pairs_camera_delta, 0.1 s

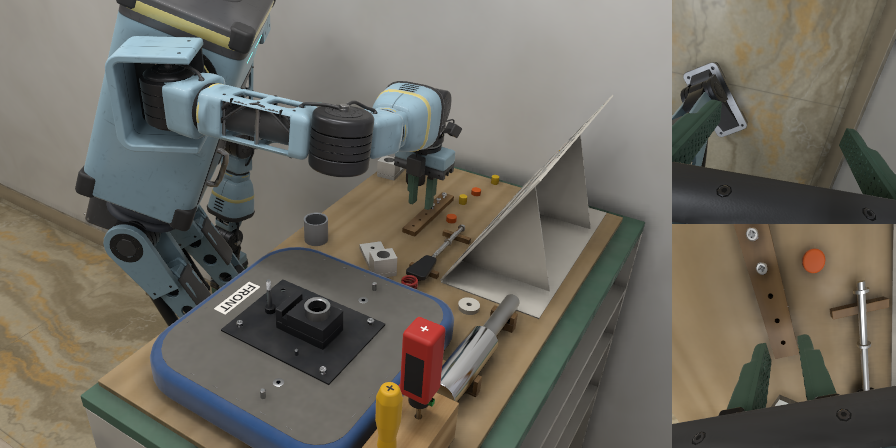R 175 -49 1429, 0 84 54, 82 31 -48, 26. L -320 201 2113, -3 79 61, 56 -49 67, 110. Base. Camera 1648, 0 -84 -54

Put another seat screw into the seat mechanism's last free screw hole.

R: position x=+23 y=-12 z=+40 rotation rx=+0.1 ry=+0.1 rz=-0.3 | L: position x=+0 y=+0 z=+0 | base forward=+0 left=+0 turn_left=+0.0
